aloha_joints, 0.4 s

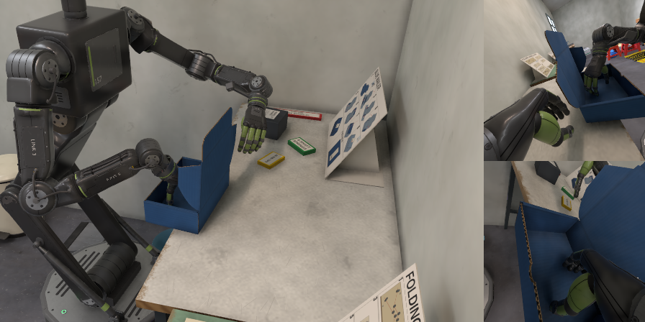R joints 6 22 -28 118 29 -75 -8, 378 -88 798, -1 -2 -100, 70 71 -2, 71, tips 15 3 124, 21 90 126, 4 89 125, -12 91 121, -27 92 108. L joints 42 41 -45 83 107 -65 -50, 480 130 891, -15 -39 -91, -35 88 -32, 20, tips 15 -29 124, 21 -64 125, 4 -64 126, -12 -65 122, -28 -67 109. Torso joints 445. Base. Camera 849 -1096 1614, -25 82 -52, 95 31 4
[0.726, 0.723, -0.782, 1.456, 1.864, -1.126, -0.867, 0.21, 0.015, -0.029, 0.124, 0.021, -0.064, 0.125, 0.004, -0.064, 0.126, -0.012, -0.065, 0.122, -0.028, -0.067, 0.109, 0.097, 0.392, -0.490, 2.065, 0.498, -1.309, -0.140, 0.74, 0.015, 0.003, 0.124, 0.021, 0.090, 0.126, 0.004, 0.089, 0.125, -0.012, 0.091, 0.121, -0.027, 0.092, 0.108, 0.445, 0.000, 0.000, 0.000]

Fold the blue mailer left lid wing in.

[0.741, 0.681, -0.800, 1.446, 1.838, -1.114, -0.835, 0.21, 0.015, -0.029, 0.125, 0.021, -0.064, 0.125, 0.004, -0.064, 0.126, -0.012, -0.065, 0.122, -0.028, -0.067, 0.109, 0.088, 0.391, -0.495, 2.033, 0.493, -1.279, -0.153, 0.75, 0.015, 0.003, 0.124, 0.021, 0.091, 0.125, 0.004, 0.091, 0.126, -0.012, 0.091, 0.121, -0.027, 0.092, 0.108, 0.444, 0.000, 0.000, 0.000]
